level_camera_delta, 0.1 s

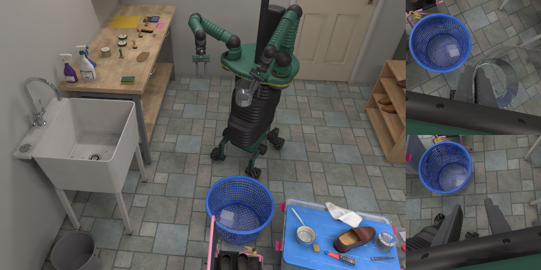R -21 1180 1771, 2 88 -47, -100 -1 -6, 38. L 283 1168 1581, -36 90 -24, -69 -8 72, 7. Base. Camera 2215, -1 70 72, 100 1 0

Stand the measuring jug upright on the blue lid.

R499500500500500500500 L499498500501500501493 B493500504
